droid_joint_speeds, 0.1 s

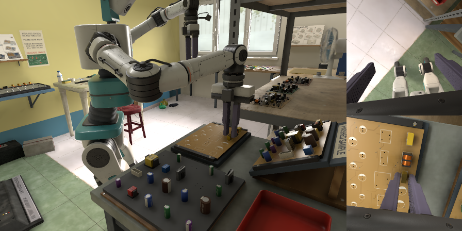R joints 55 63 -48 94 -105 100 -18, 462 -412 909, 0 0 -100, 66 -75 0, 18. L joints 119 17 -96 86 117 -95 69, 439 39 1119, 0 0 -100, 0 -100 0, 128. Torso joints 374. Base. Camera 170 -1041 1217, 14 93 -34, 99 -16 -4

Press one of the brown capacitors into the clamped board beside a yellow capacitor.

[0.16, 0.09, 0.11, 0.09, 0.13, 0.25, 0.15, 0.75, 0.00, 0.00, 0.00, 0.00, 0.00, 0.00, 0.00, 0.00, 0.000, 0.000, 0.000, 0.00]
